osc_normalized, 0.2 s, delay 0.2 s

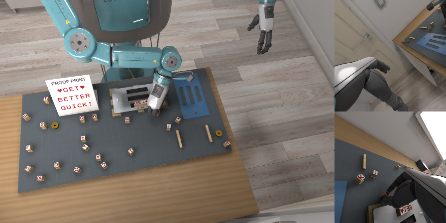R 479 59 45, 1 0 -100, 74 -67 1, 2, tips 15 34 124, 16 60 125, 7 43 72. L 311 482 171, 0 0 -100, -100 0 0, 96, tips 15 12 123, 21 -106 124, 4 -106 125. Base. Camera 868 -30 876, -41 14 -90, 22 97 5

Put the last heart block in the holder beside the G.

[-0.006, -0.006, 0.115, 0.000, 0.000, 0.000, 1.00, -0.003, 0.006, 0.003, 0.000, 0.000, 0.000, 0.000, 0.000, -0.010, 0.000, 0.000, 0.000, 0.000, 0.000, 0.000, -1.00, 0.000, 0.000, 0.000, 0.000, 0.000, 0.000, 0.000, 0.000, 0.000, 0.000, 0.000, 0.000]
